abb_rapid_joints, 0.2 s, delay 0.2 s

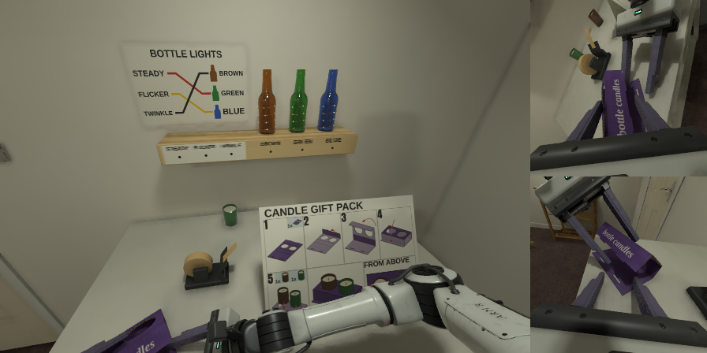R joints 47 35 -89 109 -152 21 21, 398 96 818, 30 82 -48, 94 -33 2, 66. L joints -10 52 -17 136 -140 50 -38, 412 159 864, 60 -48 -64, -80 -26 -54, 74. Torso joints 363. Base. Camera 154 -33 1361, 82 -32 -47, -36 -93 0
T_ROB_R: MoveAbsJ [46.7,34.5,-88.5,109.3,-151.5,20.8,21.4], vmax, fine, tool0;
T_ROB_R: g_MoveTo 65.5;
T_ROB_L: MoveAbsJ [-9.7,52.2,-16.5,136.1,-140.2,49.9,-38.0], vmax, fine, tool0;
T_ROB_L: g_MoveTo 73.9;
Set_torso [363.0];
Set_base [0.0,0.0,0.0];

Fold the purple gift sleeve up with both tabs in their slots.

T_ROB_R: MoveAbsJ [47.2,34.4,-89.5,108.7,-150.7,21.0,21.9], vmax, fine, tool0;
T_ROB_L: MoveAbsJ [-8.8,52.9,-17.4,135.2,-134.2,52.0,-36.8], vmax, fine, tool0;
T_ROB_L: g_MoveTo 73.6;
Set_base [-0.1,0.0,0.0];
